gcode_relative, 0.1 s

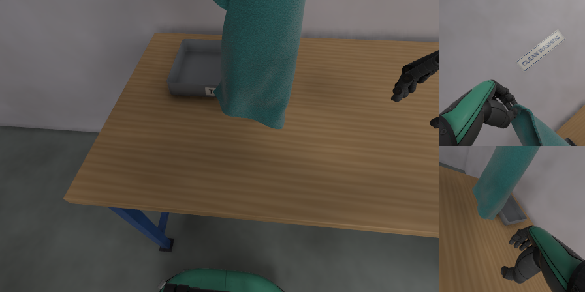R 428 -296 203, 7 4 -100, 81 57 8, 51, tips 14 14 125, 21 80 126, 4 81 125, -13 81 122, -28 83 109. L 524 -20 610, 65 -18 -74, -71 21 -67, 1, tips 15 -41 122, 21 -58 125, 4 -57 125, -12 -52 121, -27 -54 109. Base. Head 5 45. Camera 150 7 448, 58 6 -82, 9 -100 -1

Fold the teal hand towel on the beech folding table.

T1 G91 G1 X0.0 Y0.0 Z0.0 A0.0 B0.0 C0.0 S51.7
T2 G91 G1 X1.1 Y-3.4 Z5.6 A-0.4 B-0.4 C2.1 S0.0
